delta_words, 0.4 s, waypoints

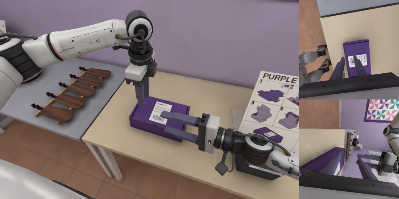R 60 413 290, -84 25 49, -21 -97 13, 70. L -24 377 375, 1 100 3, 34 -3 94, 36. Base. Camera 566, 0 71 70, 100 0 0

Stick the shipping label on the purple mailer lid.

R right 8 up 24 near 6 tipaway 0 L left 17 up 24 away 6 tipaway 0 open 34 B500500500
